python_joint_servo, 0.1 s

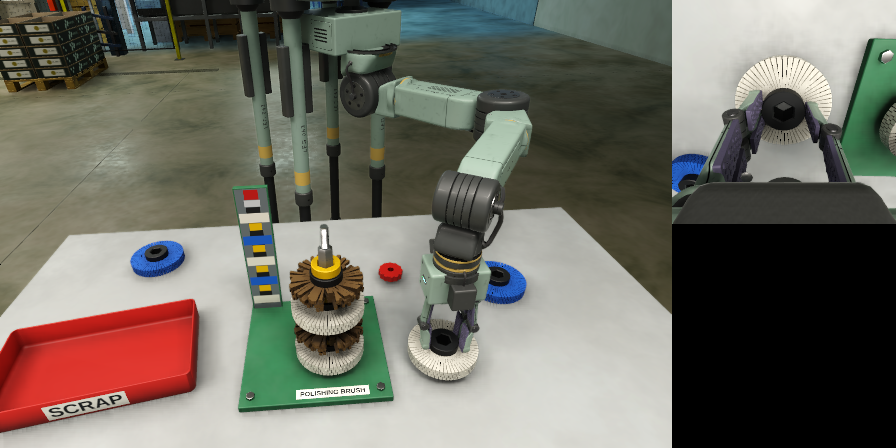R joints -11 93 90 77 87 91 144, 766 -280 52, 0 0 -100, -50 -87 0, 46. Torso joints 616. Base. Camera 1049 -675 563, -69 47 -54, 58 82 -3
arm.servo_j([-0.191, 1.620, 1.570, 1.341, 1.526, 1.582, 2.516])
arm.gripper.move(0.046)
torso.move(0.616)
base.move(0.000, 0.000, 0.000)

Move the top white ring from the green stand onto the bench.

arm.servo_j([-0.193, 1.606, 1.582, 1.347, 1.538, 1.566, 2.512])
arm.gripper.move(0.037)
